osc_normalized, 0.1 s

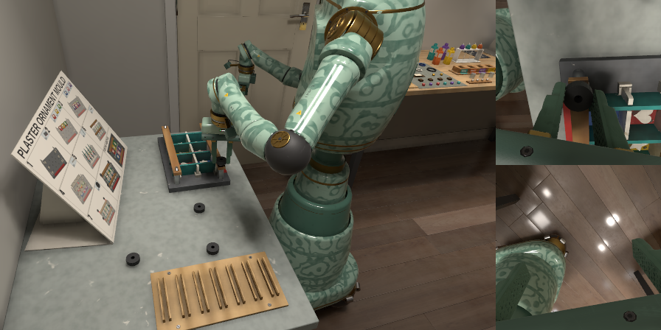R 355 -384 -9, 0 0 -100, 0 -100 0, 110. L 338 249 88, -1 0 -100, 98 17 -1, 28. Base. Camera 201 1098 679, 6 -82 -58, -99 -13 8

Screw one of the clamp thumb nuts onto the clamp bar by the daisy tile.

[0.000, 0.000, 0.000, 0.000, 0.000, 0.000, -1.00, 0.000, 0.000, 0.000, -0.001, -0.008, -0.343, 1.00, 0.000, 0.000, 0.000]
